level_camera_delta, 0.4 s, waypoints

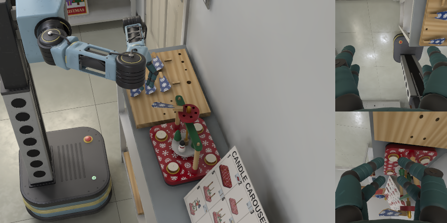R -37 1302 1246, 20 85 -48, 92 1 40, 21, tips 19 -18 131, 19 19 131, -19 18 131, -19 -18 131. L -112 1156 1723, 0 100 0, 23 0 -97, 112, tips 19 66 131, 19 -66 131, -19 -66 131, -19 66 131. Base. Camera 1475, 3 76 65, 100 -4 0

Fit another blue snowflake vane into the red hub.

R444579654503519500501i500500500m500500500r500501500 L500500501500500500500 B500500500
